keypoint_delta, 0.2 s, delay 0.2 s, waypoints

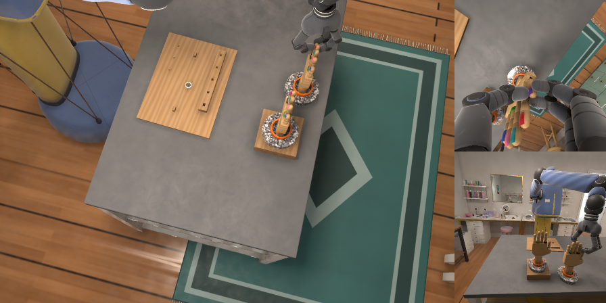R 289 1137 686, 7 100 -5, 97 -6 25, 1, tips 0 -13 158, 15 11 160, -15 9 159. Base. Camera 2147, 1 96 29, 100 -1 0

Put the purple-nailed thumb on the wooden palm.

R502504502503499500495500498t500502499i500497498m500500500 B500500500
